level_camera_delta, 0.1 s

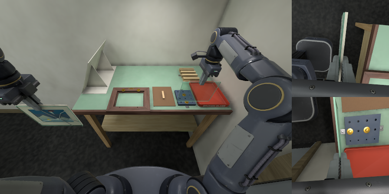R 304 364 462, 0 100 0, 0 0 100, 2. L -437 341 276, 0 100 0, 0 0 100, 6. Base. Head 0 46. Camera 1451, 0 72 70, 100 0 0

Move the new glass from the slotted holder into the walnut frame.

R500499500500500500498 L500499500500500500494 B444520500 E501500
